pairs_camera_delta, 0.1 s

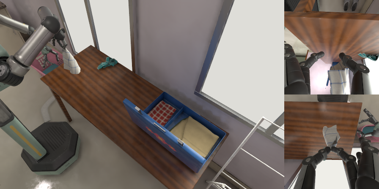R -606 -368 1627, 0 60 80, -82 -46 35, 0, tips 0 -11 145, 23 78 145, 0 5 147, -23 78 145. L -786 -298 1906, 50 80 33, 68 -59 43, 39, tips 0 30 145, 23 -101 130, 0 -28 147, -23 -102 129. Base. Camera 1452, 0 -60 -80

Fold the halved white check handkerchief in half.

R: position x=+0 y=+0 z=+0 rotation rx=+0.0 ry=-0.1 rz=-0.1 thumb thumb_x=+0 thumb_y=+15 thumb_z=-7 index index_x=+0 index_y=+0 index_z=+0 middle middle_x=+0 middle_y=-22 middle_z=-12 ring ring_x=+0 ring_y=+1 ring_z=+0 | L: position x=+0 y=+0 z=+0 grip=-1 thumb thumb_x=+0 thumb_y=+1 thumb_z=+0 index index_x=+0 index_y=-2 index_z=-2 middle middle_x=+0 middle_y=+0 middle_z=+0 ring ring_x=+0 ring_y=+0 ring_z=+0
